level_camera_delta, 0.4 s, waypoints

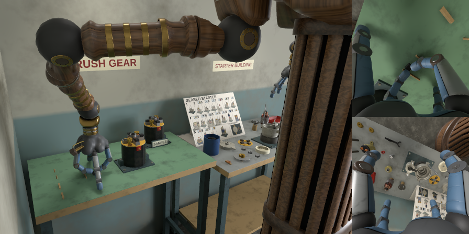R 701 313 1468, 0 100 0, -99 0 -16, 195, tips 0 -110 179, 109 0 179, 0 109 179, -109 0 179. L -333 556 923, 0 100 0, -89 0 -45, 11, tips 0 15 163, 131 0 170, 0 -16 163, -125 0 172. Base. Camera 1373, 1 31 95, 100 -3 0

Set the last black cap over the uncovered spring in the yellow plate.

R500500500500500500500t500500500i500500500m500500500r500500500 L505435505499461499489t500498498i498500501m500504497r504500502 B500500500
